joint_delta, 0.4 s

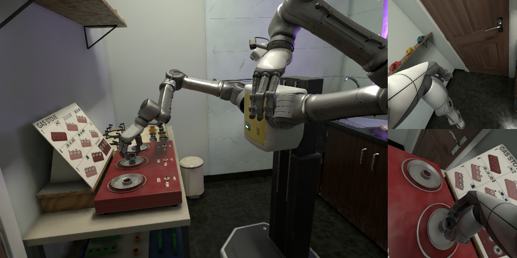R joints 100 46 -103 106 57 -50 64, 710 -46 119, 10 -17 -98, 86 52 0, 32, tips 14 24 134, 26 72 135, 7 72 135, -11 46 60. L joints 110 120 -62 117 -88 111 -120, 343 482 406, 0 0 -100, -71 -70 0, 104, tips 9 10 133, 25 -112 135, 6 -113 135, -11 -113 131. Torso joints 656. Base. Camera 643 1016 535, -21 -94 -28, -97 23 -4

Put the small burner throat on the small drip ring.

R485510511494519529491485t502514497i498490497m500495498r500500500 L500499500500500500501500 B500500500
